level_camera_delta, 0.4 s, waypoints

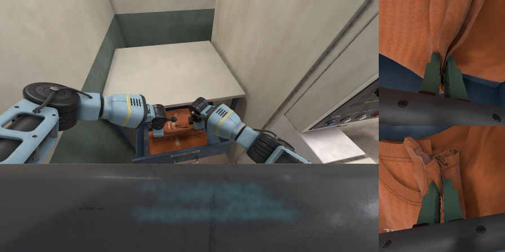R 38 624 436, -2 99 17, 20 17 -97, 6. L -183 624 388, -24 96 13, 17 17 -97, 7. Base. Head 0 54. Camera 713, 0 81 58, 100 0 0

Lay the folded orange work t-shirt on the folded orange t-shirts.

R505515480492500498498 L504516480492499501497 B501500500 E500500
